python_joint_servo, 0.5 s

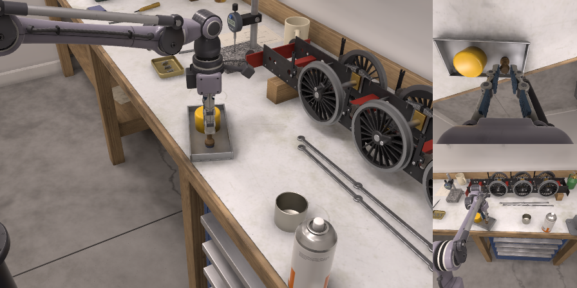R joints -5 35 107 0 90 27, 553 47 71, 0 0 -100, -38 -93 0, 23. Camera 179 -702 654, 37 70 -61, 88 -47 -2
arm.servo_j([-0.084, 0.620, 1.873, 0.003, 1.575, 0.473])
arm.gripper.move(0.023)

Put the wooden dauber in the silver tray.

arm.servo_j([-0.084, 0.607, 1.834, 0.003, 1.575, 0.473])
arm.gripper.move(0.045)
